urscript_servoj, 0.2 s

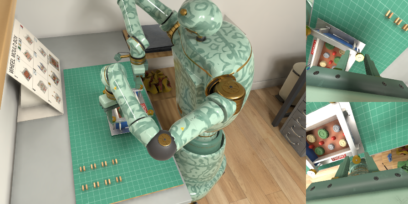R joints 146 24 -117 132 135 -72 118, 361 -84 106, 0 0 -100, -10 -99 0, 42. L joints 99 27 -72 106 138 -134 -127, 492 97 104, 0 0 -100, 96 28 0, 42. Torso joints 201. Base. Camera 598 775 867, -25 -67 -70, -95 29 6
servoj([2.5464, 0.4115, -2.0456, 2.3009, 2.3561, -1.2528, 2.0646]) # right
rq_move(158) # right
servoj([1.7203, 0.4789, -1.2620, 1.8418, 2.4119, -2.3423, -2.2173]) # left
rq_move(158) # left
set_torso([0.201])
set_base([0.000, 0.000, 0.0000])

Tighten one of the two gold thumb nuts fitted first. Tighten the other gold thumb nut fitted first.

servoj([2.4301, 0.4794, -1.9573, 2.2664, 2.3435, -1.4015, 1.6134]) # right
servoj([1.8254, 0.5354, -1.3851, 1.9164, 2.3914, -2.1746, -1.7600]) # left
set_base([0.000, 0.000, -0.0004])
